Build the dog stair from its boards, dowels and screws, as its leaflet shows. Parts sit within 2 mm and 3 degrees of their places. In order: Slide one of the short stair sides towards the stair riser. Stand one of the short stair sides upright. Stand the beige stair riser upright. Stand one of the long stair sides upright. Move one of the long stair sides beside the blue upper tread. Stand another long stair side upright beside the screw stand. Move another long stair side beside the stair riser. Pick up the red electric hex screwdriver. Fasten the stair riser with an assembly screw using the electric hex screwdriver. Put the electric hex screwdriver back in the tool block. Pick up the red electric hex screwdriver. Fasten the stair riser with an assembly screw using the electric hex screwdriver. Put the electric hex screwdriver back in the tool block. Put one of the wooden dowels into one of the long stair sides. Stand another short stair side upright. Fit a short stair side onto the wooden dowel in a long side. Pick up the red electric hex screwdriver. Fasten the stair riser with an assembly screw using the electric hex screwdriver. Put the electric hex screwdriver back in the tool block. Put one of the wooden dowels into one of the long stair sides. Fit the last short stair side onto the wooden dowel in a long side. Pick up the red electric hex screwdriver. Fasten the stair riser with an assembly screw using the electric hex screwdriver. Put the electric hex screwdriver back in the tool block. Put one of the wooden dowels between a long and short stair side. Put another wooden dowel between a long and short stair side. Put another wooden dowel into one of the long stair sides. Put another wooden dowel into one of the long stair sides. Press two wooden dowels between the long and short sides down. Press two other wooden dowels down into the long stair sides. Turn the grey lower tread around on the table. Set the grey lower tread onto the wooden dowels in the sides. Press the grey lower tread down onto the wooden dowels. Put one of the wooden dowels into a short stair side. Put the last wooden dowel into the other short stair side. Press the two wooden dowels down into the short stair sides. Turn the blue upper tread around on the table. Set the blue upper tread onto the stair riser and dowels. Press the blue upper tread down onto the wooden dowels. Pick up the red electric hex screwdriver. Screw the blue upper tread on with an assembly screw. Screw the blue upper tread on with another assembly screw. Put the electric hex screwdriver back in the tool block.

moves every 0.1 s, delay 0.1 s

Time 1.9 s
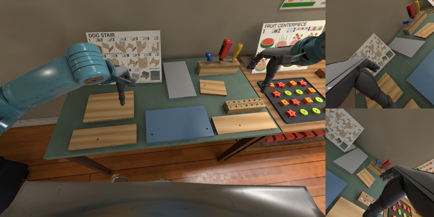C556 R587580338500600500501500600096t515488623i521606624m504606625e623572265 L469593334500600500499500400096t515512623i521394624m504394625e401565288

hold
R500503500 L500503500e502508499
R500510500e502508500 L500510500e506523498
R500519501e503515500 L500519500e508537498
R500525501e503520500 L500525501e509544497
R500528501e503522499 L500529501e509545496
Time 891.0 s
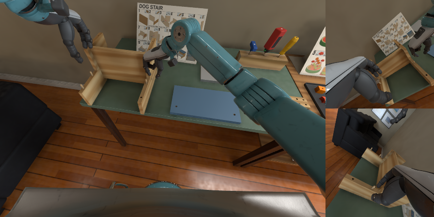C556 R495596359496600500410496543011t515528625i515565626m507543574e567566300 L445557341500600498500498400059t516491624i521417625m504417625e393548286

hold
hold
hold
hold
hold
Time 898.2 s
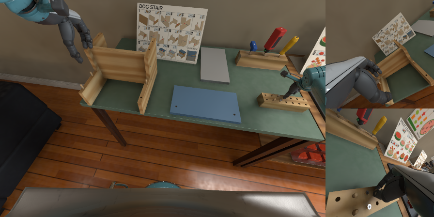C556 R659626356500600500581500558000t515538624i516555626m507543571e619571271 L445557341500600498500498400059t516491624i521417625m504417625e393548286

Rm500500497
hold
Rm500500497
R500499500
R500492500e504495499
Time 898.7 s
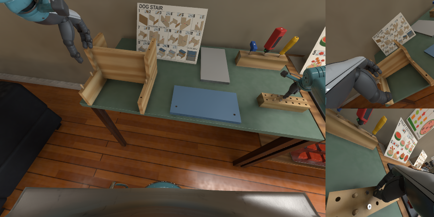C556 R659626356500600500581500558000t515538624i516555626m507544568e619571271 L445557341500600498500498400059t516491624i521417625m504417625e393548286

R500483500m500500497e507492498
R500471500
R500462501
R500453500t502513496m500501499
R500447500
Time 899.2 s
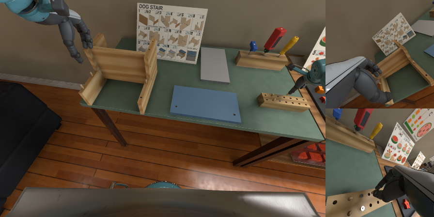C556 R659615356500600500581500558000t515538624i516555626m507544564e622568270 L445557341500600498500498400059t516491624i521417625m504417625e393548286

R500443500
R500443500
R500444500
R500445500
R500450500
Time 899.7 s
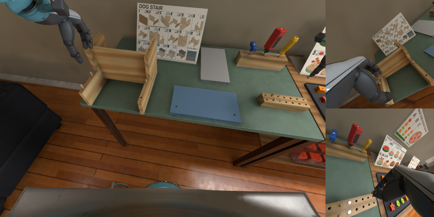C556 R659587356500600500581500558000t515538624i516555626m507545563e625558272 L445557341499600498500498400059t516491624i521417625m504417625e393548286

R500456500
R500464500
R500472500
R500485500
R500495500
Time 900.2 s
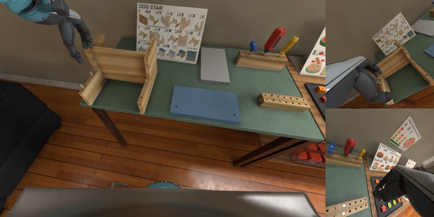C556 R659565356500600500581500558000t515538624i516555626m507545563e625549277 L445557341499600498500498400059t516491624i521417625m504417625e393548286

hold
hold
B500500505
B500501519
B500501536
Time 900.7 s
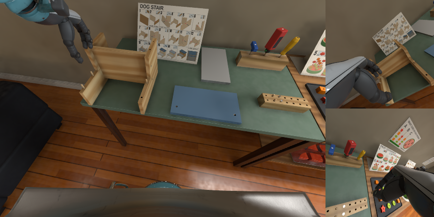C556 R659564356500600500581500558000t515538624i516555626m507545563e624548277 L445557341499600498500498400059t516491624i521417625m504417625e392548286

B501502546
B501502543
B500501528
hold
hold
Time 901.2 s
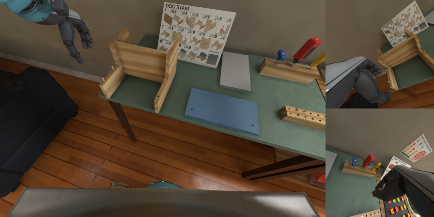C556 R659564356500600500581500558000t515538624i516555626m507545563e625548277 L445557341500600499500499400059t516491624i521417625m504417625e393548286

hold
hold
hold
hold
hold
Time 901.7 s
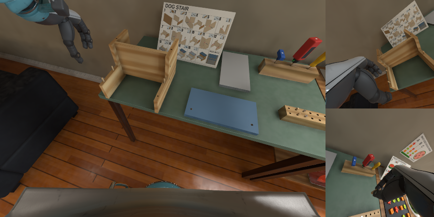C556 R659564356500600500581500558000t515538624i516555626m507545563e624548277 L445557341500600498500498400059t516491624i521417625m504417625e393548286

hold
R485500499500494500500
R470500498500488500500
R458500498500483500500
R453500498500481500500
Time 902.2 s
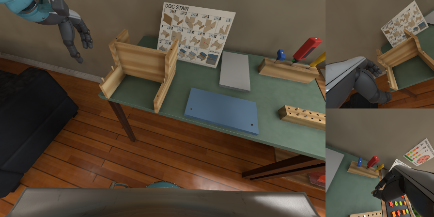C556 R648564355500600500572500569000t515538624i516555626m507545563e626551274 L445557341500600498500498400059t516491624i521417625m504417625e393548286

R451500497500480500500
R450500497500480501500
R450500497500480501500
R450500498499480501500
R450500498499480501500
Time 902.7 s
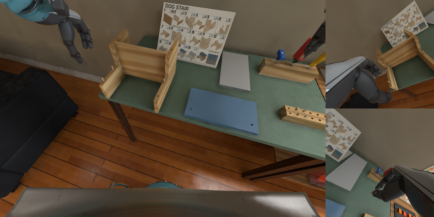C556 R625564354500600501547499588000t515538624i516555626m507545563e626556272 L445557341500600498500498400059t516491624i521417625m504417625e393548286

R449500498500480501500
R450500497500480500500e495504505
R450500497500480500500
R450500498500480501500
R450500498500480501500
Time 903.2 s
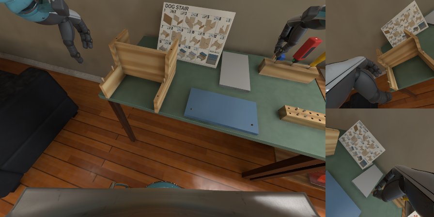C556 R599564352500600501513499599000t515538624i516555626m507545563e623559275 L445557341499600498500498400059t516491624i521417625m504417625e393548286

R451500497500480501500
R451500497500480500500
R451500498500480500500
R451500498500480501500
R450500497499480501500
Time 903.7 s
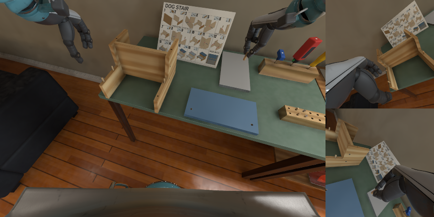C556 R574564351500600501477499597000t515538624i516555626m507545563e615561282 L445557341499600498500498400059t516491624i521417625m504417625e393548286

R451500497500480500500
R451500498500480500500
R451500498500480501500
R451500497500481501500
R451500497500481500500
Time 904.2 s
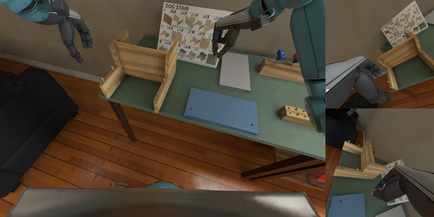C556 R545564349499600500441499581000t515538624i516555626m507545563e601562293 L445557341499600498500498400059t516491624i521417625m504417625e393548286

R450500498500480500500
R450500498500480501500
R451500497500480501500
R451500497500480500500t503513495
R451500497501481500500
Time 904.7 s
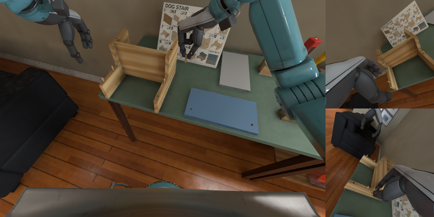C556 R522564348499600500418499557000t515538624i516555626m507545563e588560299 L445557341499600498500498400059t516491624i521417625m504417625e393548286

R451502497501481501500e470489510
R456513498500482501500e477492507
R464526498500485500500
R479542499500492500500
R492551500
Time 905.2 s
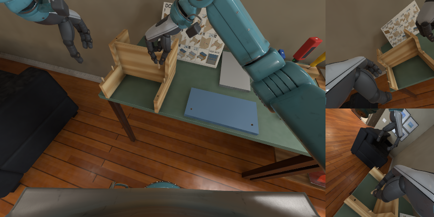C556 R500571346500600500405500530000t516538624i516555626m507545563e573557304 L445557341499600498500498400059t516491624i521417625m504417625e393548286

R500555500
R501554500
R501548500
R500541500
R500532500
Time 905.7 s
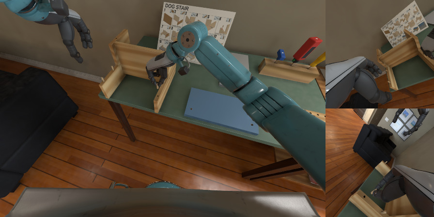C556 R499598346499600500404499530000t516538624i516555626m507545563e574571298 L445557341500600498500498400059t516491624i521417625m504417625e393548286

R500523500
R500512500
hold
hold
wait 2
R501503500501499503500
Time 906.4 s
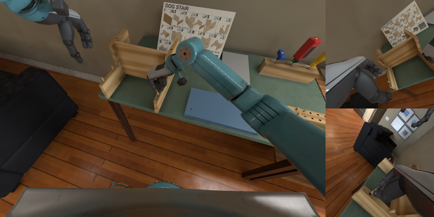C556 R499606346499600500404499530000t516538624i516555626m507545563e574575295 L445557341500600498500498400059t516491624i521417625m504417625e393548286

R502505500501499505500
R502506500500500505500
R501505500500500504500
R500504500
hold
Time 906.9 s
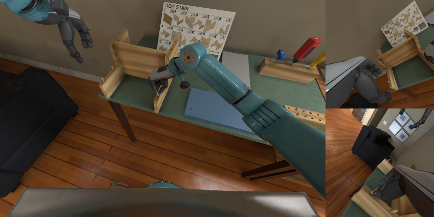C556 R499608346493600501405493529000t516538624i516555626m507545563e576578293 L445557341500600498500498400059t516491624i521417625m504417625e393548286

hold
hold
R500501500
R500502500
R500504500
R500504500t501513496
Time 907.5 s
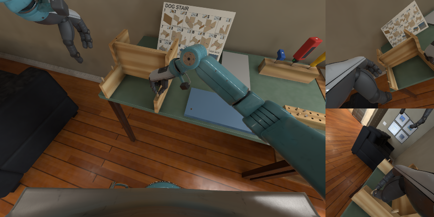C556 R499609346492600501405492529000t516538624i516555626m507545563e576578293 L445557341500600498500498400059t516491624i521417625m504417625e393548286

R500504500
R500504500
R500504500
R501504500
hold
R500504500
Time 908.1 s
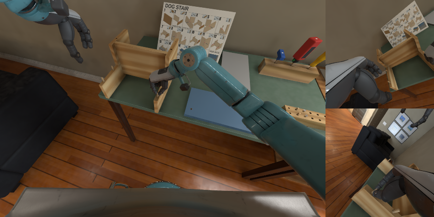C556 R499610346492600501405492529000t515538624i516555626m507545563e576579293 L445557341500600499500499400059t516491624i521417625m504417625e393548286

hold
hold
hold
R500500500500500500500
hold
hold
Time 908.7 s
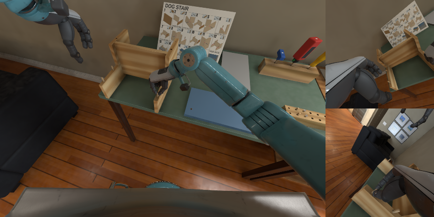C556 R499610346492600501405492529000t515538624i516555626m507545563e576579292 L445557341500600498500498400059t516491624i521417625m504417625e393548286

hold
R500500500
hold
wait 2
Rt501509497i502490496
Rt500503499i500497499
